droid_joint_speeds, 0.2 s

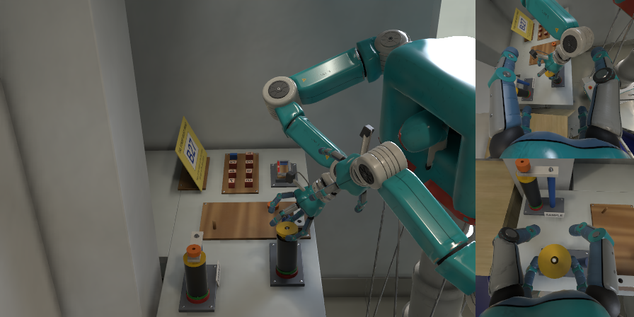R joints 69 27 -95 115 23 -104 -99, 430 -114 164, 72 -23 -65, -66 -52 -54, 67, tips 0 -38 123, 37 0 123, 0 42 123, -43 0 123. L joints 51 45 -33 123 -84 70 -88, 360 53 376, -5 -78 -63, -95 -16 27, 126, tips 0 73 123, 73 0 123, 0 -73 123, -73 0 123. Torso joints 515. Base. Camera 903 1018 1091, -26 -82 -51, -94 33 -4

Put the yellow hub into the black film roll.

[-0.06, -0.06, -0.07, -0.13, -0.08, 0.08, 0.02, 0.59, 0.000, 0.000, 0.000, 0.000, 0.000, 0.000, 0.000, -0.005, -0.003, 0.000, 0.000, 0.000, 0.00, 0.00, 0.00, -0.01, 0.00, 0.00, -0.01, 0.00, 0.000, 0.000, 0.000, 0.000, 0.000, 0.000, 0.000, 0.000, 0.000, 0.000, 0.000, 0.000, 0.000, 0.000, 0.000, 0.00]
